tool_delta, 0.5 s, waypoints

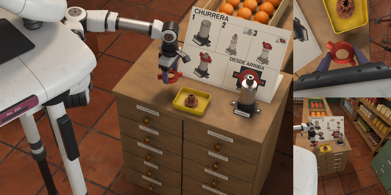R 44 1270 1420, 0 100 0, -50 0 -87, 68. Camera 2099, -3 70 71, 100 4 0

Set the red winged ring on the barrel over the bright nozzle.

R679474411500500500490
